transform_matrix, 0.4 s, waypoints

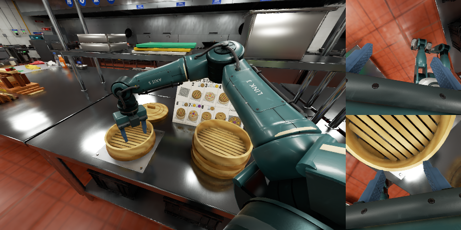R 502 -109 934, 4 -1 -100, 7 -100 1, 72. L 372 403 1208, 0 0 -100, 0 -100 0, 110. Base. Head -32 34. Camera 104 -47 1283, 70 -44 -56, -53 -85 0
right matrix: 0.997 0.072 0.041 0.502 0.072 -0.997 -0.010 -0.109 0.040 0.013 -0.999 0.934; gripper: 0.072
left matrix: 1.000 0.000 0.000 0.372 0.000 -1.000 -0.001 0.403 0.000 0.001 -1.000 1.208; gripper: 0.110
base: 0.000 0.000 0.000
head: -0.558 0.594

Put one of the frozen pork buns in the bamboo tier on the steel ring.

right matrix: 0.977 -0.203 0.068 0.429 -0.201 -0.979 -0.033 -0.247 0.073 0.018 -0.997 0.950
left matrix: 1.000 0.000 0.000 0.372 0.000 -1.000 0.000 0.403 0.000 0.000 -1.000 1.208
